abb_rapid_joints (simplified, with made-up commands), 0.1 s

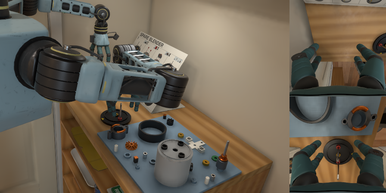R joints 76 26 -86 98 -104 92 89, 452 -62 76, 1 -5 -100, -95 31 -3, 79, tips 19 -48 131, 19 47 131, -19 48 131, -19 -47 131. L joints 105 34 -112 68 -73 82 -77, 584 234 160, 0 0 -100, -31 -95 1, 91, tips 18 53 131, 19 -54 131, -19 -53 131, -19 53 131. Torso joints 757. Base. Camera -208 -672 577, 71 55 -44, 65 -75 10
T_ROB_R: MoveAbsJ [76.2,26.0,-85.8,97.7,-104.3,92.1,89.1], v10, fine, tool0;
T_ROB_R: g_MoveTo 78.7;
T_ROB_R: Set_thumb [18.6,-47.6,131.1];
T_ROB_R: Set_index [18.6,47.2,131.4];
T_ROB_R: Set_middle [-18.6,47.6,130.8];
T_ROB_R: Set_ring [-18.6,-47.0,131.0];
T_ROB_L: MoveAbsJ [104.8,33.6,-112.2,67.9,-73.0,81.9,-77.3], v10, fine, tool0;
T_ROB_L: g_MoveTo 90.8;
T_ROB_L: Set_thumb [18.3,53.3,131.1];
T_ROB_L: Set_index [18.6,-53.6,131.5];
T_ROB_L: Set_middle [-18.6,-53.0,131.2];
T_ROB_L: Set_ring [-18.6,53.2,131.2];
Set_torso [756.8];
Set_base [0.0,0.0,0.0];

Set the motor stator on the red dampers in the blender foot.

T_ROB_R: MoveAbsJ [79.2,27.9,-83.3,101.3,-100.6,95.6,85.3], v200, fine, tool0;
T_ROB_R: g_MoveTo 78.9;
T_ROB_R: Set_thumb [18.6,-48.2,131.2];
T_ROB_R: Set_index [18.6,47.4,131.5];
T_ROB_R: Set_middle [-18.6,48.3,131.1];
T_ROB_R: Set_ring [-18.6,-47.9,130.9];
T_ROB_L: g_MoveTo 90.9;
T_ROB_L: Set_index [18.6,-53.6,131.4];
T_ROB_L: Set_middle [-18.6,-52.7,131.6];
T_ROB_L: Set_ring [-18.6,52.9,131.5];
Set_base [0.1,0.0,0.0];
